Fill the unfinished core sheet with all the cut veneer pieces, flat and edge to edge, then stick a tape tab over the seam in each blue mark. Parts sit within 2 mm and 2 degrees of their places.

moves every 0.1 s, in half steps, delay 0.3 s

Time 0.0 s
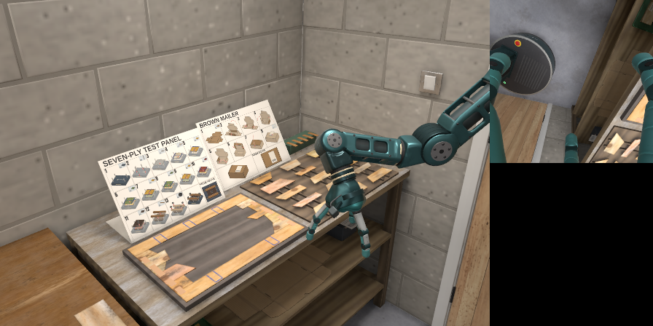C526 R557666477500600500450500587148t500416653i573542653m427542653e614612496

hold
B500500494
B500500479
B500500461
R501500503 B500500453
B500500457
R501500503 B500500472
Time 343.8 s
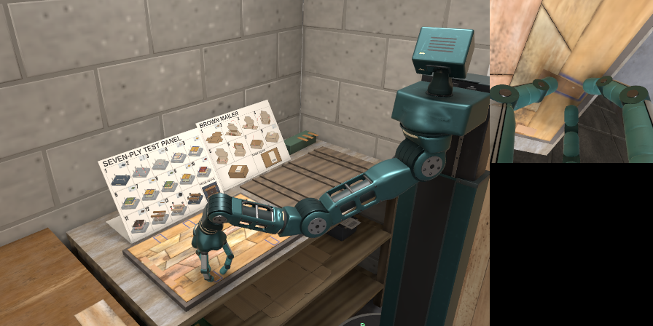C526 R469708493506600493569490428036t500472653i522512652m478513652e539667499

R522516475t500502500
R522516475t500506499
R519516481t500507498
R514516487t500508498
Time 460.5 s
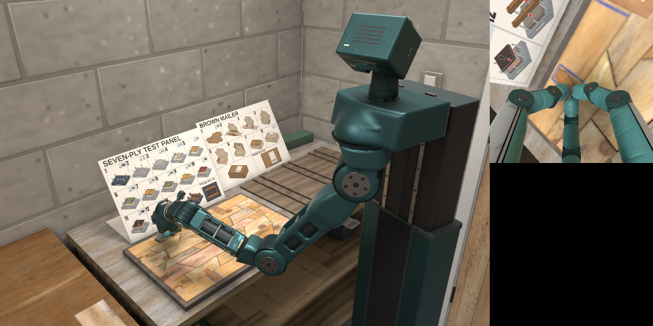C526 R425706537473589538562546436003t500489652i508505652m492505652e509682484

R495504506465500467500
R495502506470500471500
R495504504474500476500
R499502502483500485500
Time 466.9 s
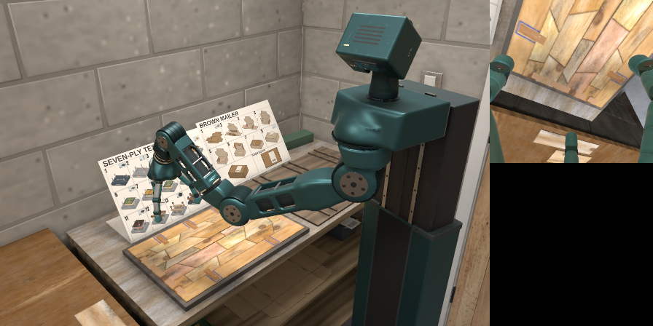C526 R437669524507599492569490428148t500418653i572542652m428542652e490654496

hold
Rt500501500
hold
hold
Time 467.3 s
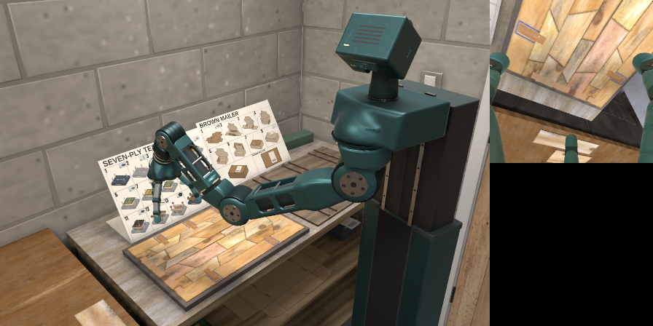C526 R437669524507599492569489428148t500415652i573542652m427542652e490654496

hold
hold
hold
hold
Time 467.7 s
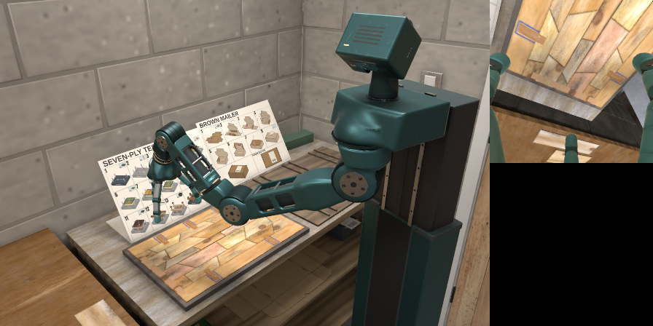C526 R437669524507599492569489428148t500416652i573542652m427542652e490654496

hold
hold
hold
hold
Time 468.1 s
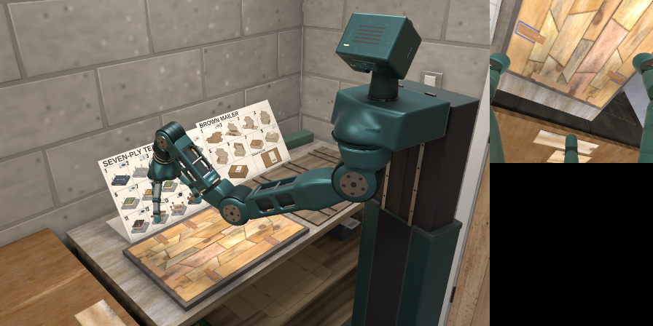C526 R437669524507599492569489428148t500416652i573542652m427542652e490654496

done
